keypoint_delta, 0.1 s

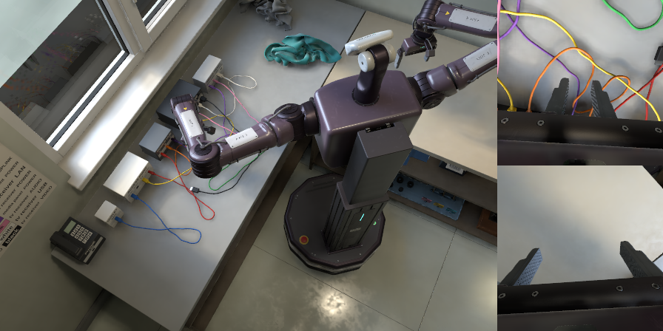R 532 1328 1054, 0 100 0, -98 0 -22, 110. L -331 1457 792, 0 100 0, -35 0 -94, 31. Base. Camera 1561, -8 90 42, 100 8 0

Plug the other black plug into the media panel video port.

R500500501 L500501442501500500498500501 B500500500
